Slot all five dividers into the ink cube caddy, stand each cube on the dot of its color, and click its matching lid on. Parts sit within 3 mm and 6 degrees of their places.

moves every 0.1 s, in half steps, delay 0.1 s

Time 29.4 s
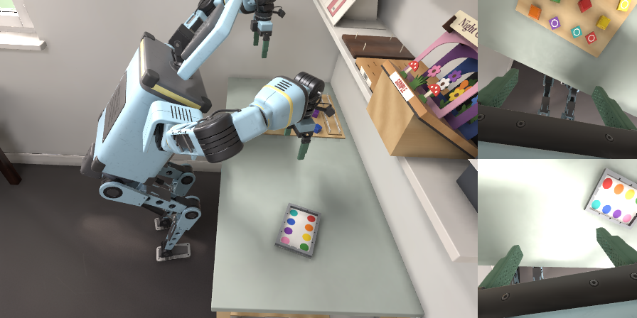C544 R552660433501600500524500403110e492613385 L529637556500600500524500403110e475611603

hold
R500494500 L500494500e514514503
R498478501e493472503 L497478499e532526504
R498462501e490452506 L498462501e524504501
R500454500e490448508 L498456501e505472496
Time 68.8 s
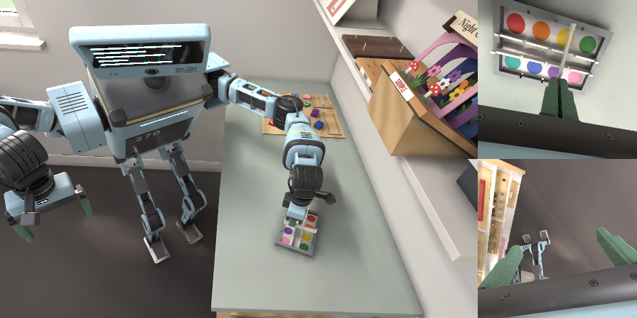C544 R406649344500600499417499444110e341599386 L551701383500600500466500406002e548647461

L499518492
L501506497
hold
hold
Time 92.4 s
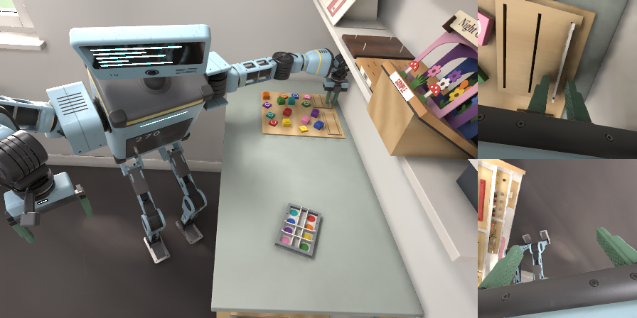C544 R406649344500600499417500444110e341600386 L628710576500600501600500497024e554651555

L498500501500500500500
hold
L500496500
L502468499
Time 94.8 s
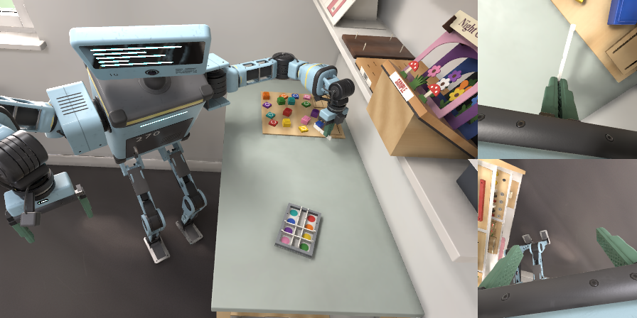C544 R406649344500600499417499444110e341600386 L600696490501600500585499552002e556650552

L466500395500480500500
L466502397498480501500e527490428
L467502399498480501500e522486428
L468502396500480500500
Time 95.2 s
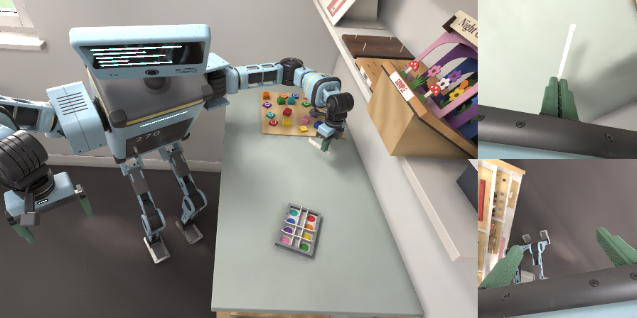C544 R406649344500600499417499444110e341600386 L593697467500600500576499565002e562649537

L466504395500480500500
L466504397499480498500
L466504397499480498500
L466504395498480501500
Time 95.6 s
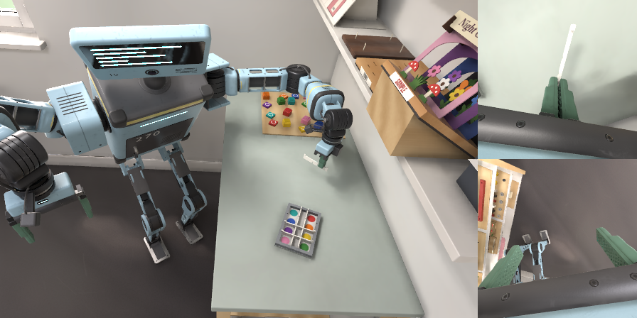C544 R406649344500600499417499444110e341600386 L586697445501600500565499576002e565647518

L466504397498480501500
L466506397500480500500
L465506400500480500500
L465508398499480498500e473496403
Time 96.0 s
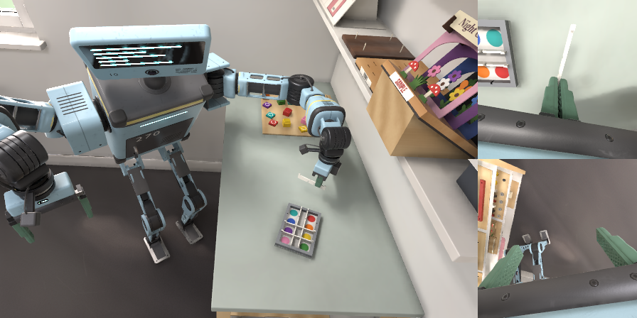C544 R406649344500600499417499444110e341600386 L579698422500600500553500585002e564647496

L466510402499482498500e467498403
L468512407500484500500e459498406
L477518427498486501500e465506426
L487524458497492499500
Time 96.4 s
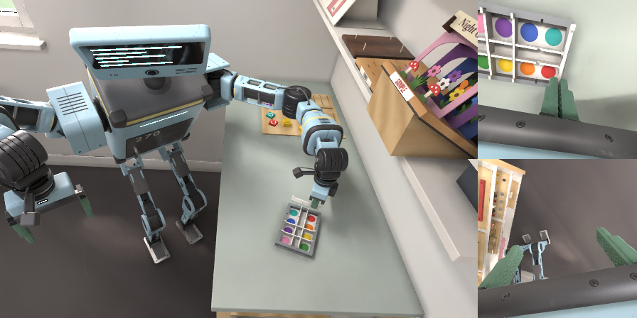C544 R406649344500600499417499444110e341600386 L572701400500600501540499592002e557647475

L496522484499496498500
L500510496
hold
hold
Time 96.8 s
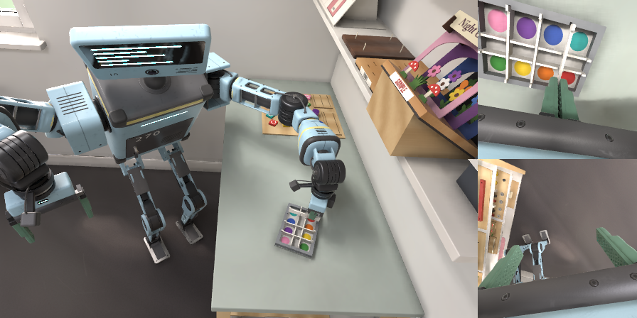C544 R406649344500600499417499444110e341600386 L570704394501600500536500593002e554649469

hold
hold
L499500503
hold
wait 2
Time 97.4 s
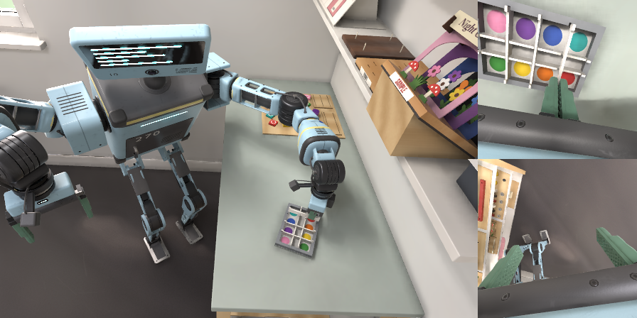C544 R406649344500600499417500444110e341600386 L570705394501600500536500593002e554649469

L498504501
L496508502
L498512501
L500516500
L500514500
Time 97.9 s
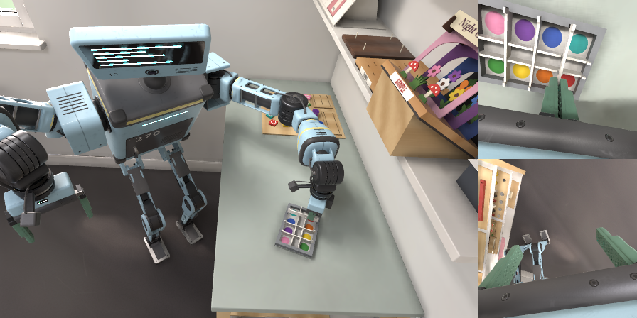C544 R406649344500600499417500444110e341600386 L570706395501600500536500593002e554649470

L500512500
hold
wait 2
L499508498
L498504496
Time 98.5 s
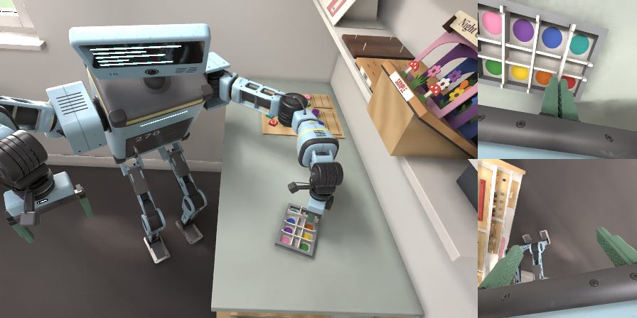C544 R406649344500600499417500444110e341600386 L570707395501600500536500593002e554650470

L498504494
L498504494498502501500
L498502496498504501500
L499500498
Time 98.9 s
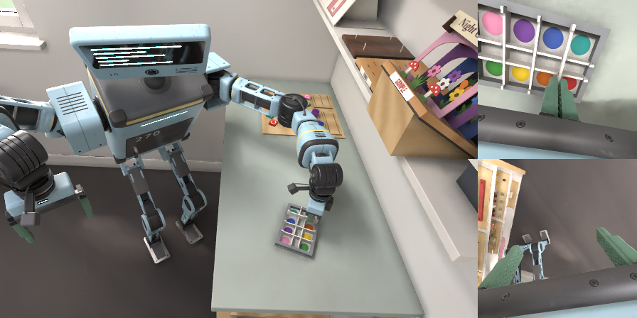C544 R406649344500600499417500444110e341600386 L569708394501600500537499593002e554650469

L499502498500498500500
L500502500500494500500
L501504502
L501506502498500501500
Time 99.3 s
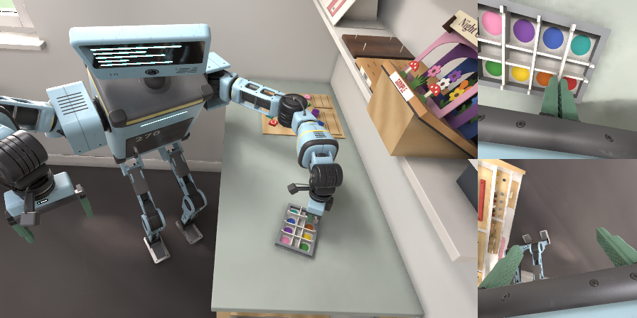C544 R406649344500600499417500444110e341600386 L569708394501600500536499593002e554651469

L501504502500502500500
hold
L500500500
hold
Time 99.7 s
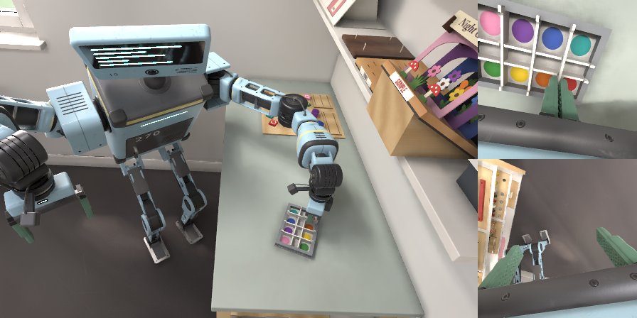C544 R406649344500600499417500444110e341600386 L569709394501600500536500593002e554651470

hold
hold
L500510500
L500516500500500500512
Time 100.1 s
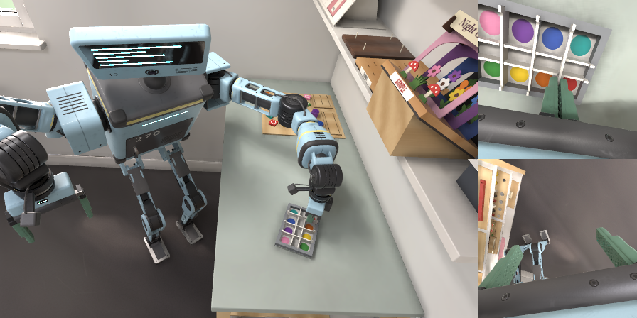C544 R406649344500600499417500444110e341600386 L570709394501600500536500593002e554651470

L500512500
hold
L500502500
L500496500
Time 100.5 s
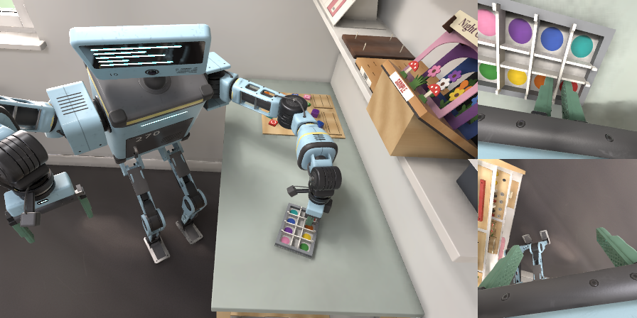C544 R406649344500600499417500444110e341600386 L570711394501600500536500593014e554652469

L500472500
L500448506500502500536
L499448544500512500500
L500464584500522500500
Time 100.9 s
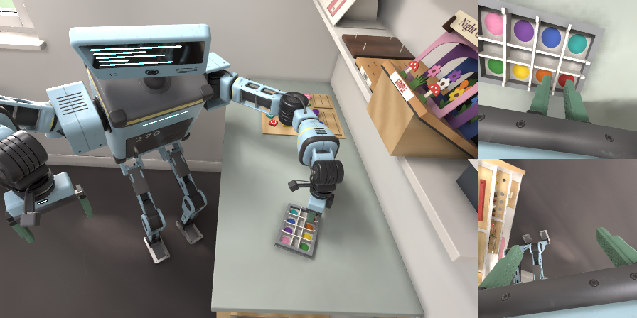C544 R406649344500600499417500444110e341600386 L569704396501600500538500592028e555649470

L501476608500526500500
L498486611500526500500
L498492611500528500500
L498494611501528502500
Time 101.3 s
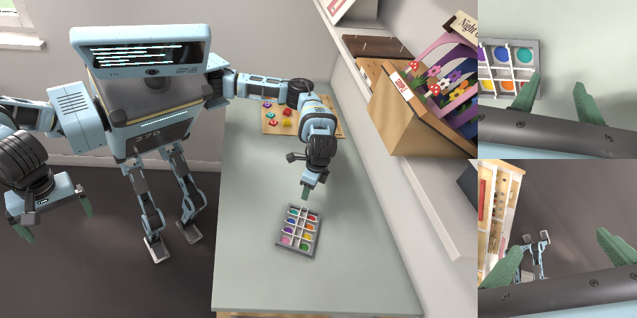C544 R406649344500600499417500444110e341600386 L569699419501600499555500584050e563647492

L498496611503528501500e509494607
L499498613503528501500
L498498611501528502500
L498500611501528502500
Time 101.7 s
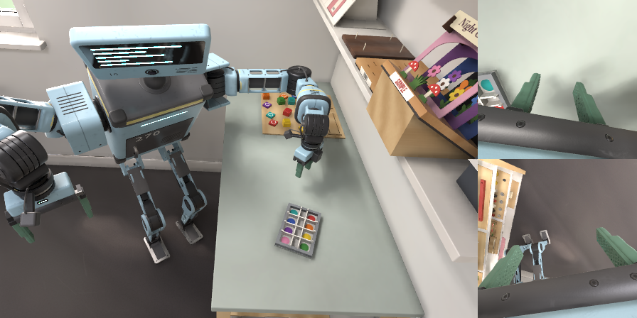C544 R406649344500600499417500444110e341600386 L568698443501600500571500570050e565647516

L497500614503528501500
L496500612503528501500
L498502611500528500500
L498502611500528500500
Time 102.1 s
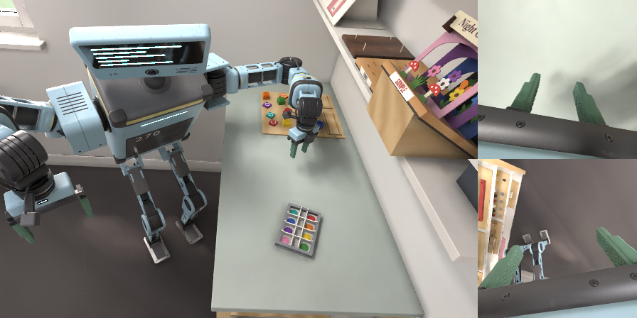C544 R406649344500600499417500444110e341600386 L567698467501600500585500553050e561649540

L498502611503528501500
L498504611503528501500e438512597
L498504611501528502500e431514591
L496504612501526502500e423516586
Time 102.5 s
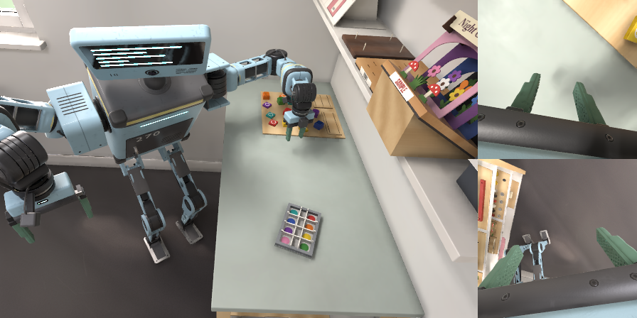C544 R406649344500600499417500444110e341600386 L566699492501600500594499534050e548651563

L497506609502526499500e419514576
L497510609502528499500e414514570
L497510603501526502500e418514558
L497512592501524502500
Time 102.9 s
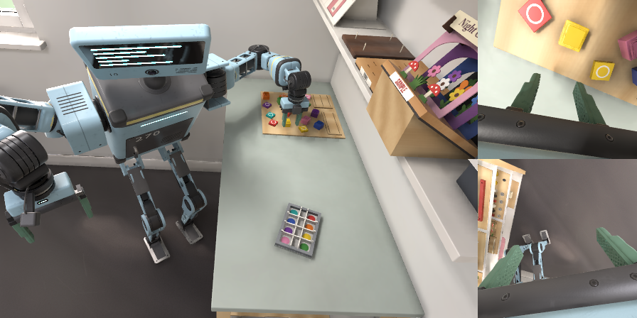C544 R406649344500600499417500444110e341600386 L565700515501600500599499514050e530654580

L498516568502518499500
L499516544502510499500
L500508522
L502502506500502500500
